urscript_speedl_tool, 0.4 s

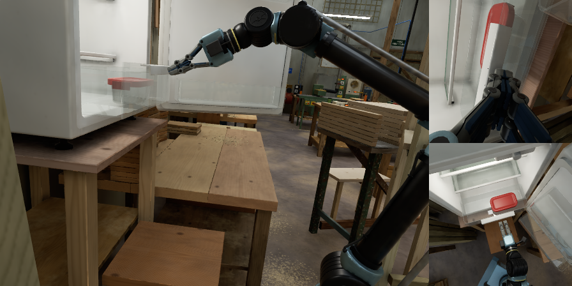R -106 14 836, -86 50 9, 50 87 -5, 0. Camera 1371, 2 25 97, 100 -9 0

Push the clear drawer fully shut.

speedl(in_tool([-0.001, -0.068, 0.119, 0.00, 0.00, -0.01]), a=5)
rq_move(255)
